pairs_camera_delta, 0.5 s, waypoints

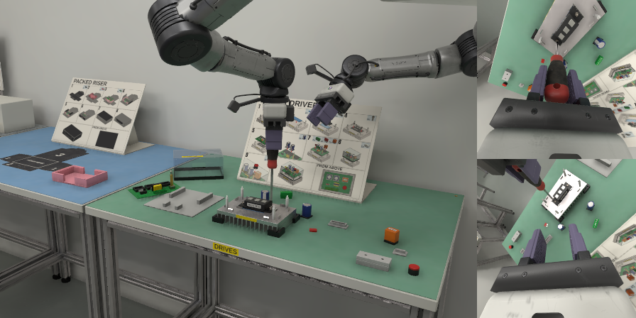R 219 -110 1261, -60 77 -20, -36 -3 93, 42. L 87 -40 1155, 0 96 27, 3 -27 96, 33. Base. Camera 1349, 1 -96 -28

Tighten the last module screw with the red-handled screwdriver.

R: position x=+0 y=+0 z=+0 | L: position x=+0 y=+0 z=+2 rotation rx=+1.0 ry=-63.1 rz=-18.0 grip=-13 | base forward=+0 left=+0 turn_left=+0.0
